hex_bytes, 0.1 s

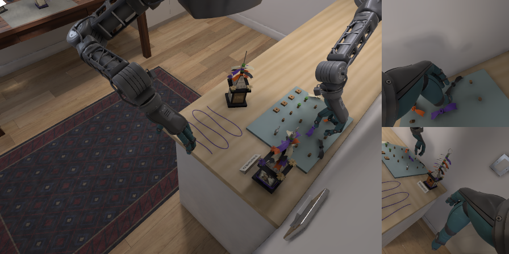R -42 596 428, 0 100 -1, 90 0 -43, 96, tips 15 -12 123, 21 106 124, 4 106 125, -13 107 122. L 505 713 559, -18 98 0, -76 -14 63, 27, tips 15 -26 124, 24 -68 125, 6 -68 125, -10 -40 66. Base. Camera 1612, 1 79 62, 100 -1 0

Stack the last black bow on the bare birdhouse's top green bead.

8008008008008008000008008008008008008008008008008008008007E878C85B8478636F6B70800800800800800800800800800800800800800800800
